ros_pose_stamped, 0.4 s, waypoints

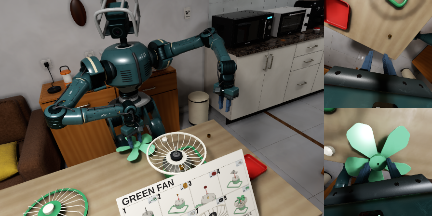R 334 -168 62, 0 0 -100, 23 -97 0, 47. L 550 236 198, 0 0 -100, -100 -5 0, 28. Base. Camera 1121 -482 759, -72 45 -52, 57 81 -9
right_pose: {position: {x: 0.3345, y: -0.1684, z: 0.0621}, orientation: {x: 0.993, y: 0.115, z: -0.002, w: 0.001}}
right_gripper: {position: 0.0469}
left_pose: {position: {x: 0.5497, y: 0.2358, z: 0.1982}, orientation: {x: 0.724, y: -0.689, z: -0.002, w: 0.001}}
left_gripper: {position: 0.0283}
base: {forward: 0.0000, left: 0.0000, turn_left: 0.000}

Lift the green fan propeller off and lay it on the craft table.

right_pose: {position: {x: 0.3344, y: -0.1683, z: 0.0324}, orientation: {x: 0.995, y: 0.101, z: -0.001, w: 0.001}}
right_gripper: {position: 0.0369}
left_pose: {position: {x: 0.5496, y: 0.2361, z: 0.1981}, orientation: {x: 0.724, y: -0.689, z: -0.002, w: 0.001}}
base: {forward: -0.0001, left: 0.0000, turn_left: 0.000}
